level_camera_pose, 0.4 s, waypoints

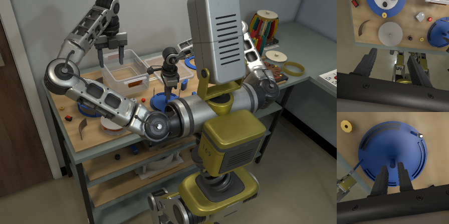R 54 821 1039, 0 100 0, -26 0 96, 19. L -168 572 900, 0 100 0, 92 0 40, 61. Base. Camera 1705, 5 66 75, 100 -7 0
R514705510500600500474500596019 L458643475500600500592500540061 B500500500

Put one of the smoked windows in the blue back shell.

R528688516500600500488500599020 L443666467500600500597500523017
